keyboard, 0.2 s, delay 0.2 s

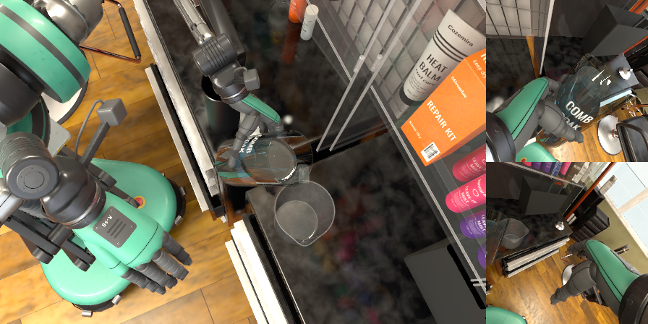R -125 644 84, 0 100 0, 81 0 -59, 96, tips 15 -12 123, 21 106 124, 4 106 125, -13 107 122, -28 104 102. L 36 855 266, -9 57 -82, -87 -44 -21, 96, tips 15 13 122, 20 -104 125, 3 -95 125, -13 -95 122, -27 -95 107. Camera 1030, 1 96 29, 100 -1 0

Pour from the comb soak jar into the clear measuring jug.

L> a15 f7 s13 k1 e2 j2 x14 thumb -1 1 0
